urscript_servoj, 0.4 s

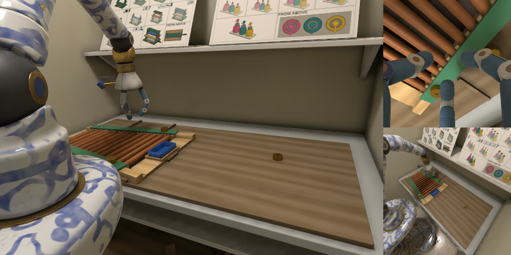R joints -31 40 -13 89 10 52 4, 548 188 915, 2 -1 -100, 98 18 2, 35, tips 0 -26 146, 22 12 147, -22 13 146. Torso joints 538. Base. Camera -131 -392 1147, 84 43 -32, 44 -90 -5
servoj([-0.5350, 0.6976, -0.2338, 1.5475, 0.1759, 0.9015, 0.0687])
rq_move(191)
set_thumb([0.000, -0.026, 0.146])
set_index([0.022, 0.012, 0.147])
set_middle([-0.022, 0.013, 0.146])
set_torso([0.538])
set_base([0.000, 0.000, 0.0000])

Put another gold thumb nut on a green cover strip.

servoj([-0.4228, 0.8959, -0.0914, 1.2407, 0.0728, 0.9812, -0.5105])
set_index([0.022, 0.012, 0.146])
set_middle([-0.023, 0.014, 0.146])
set_base([0.000, 0.000, -0.0001])
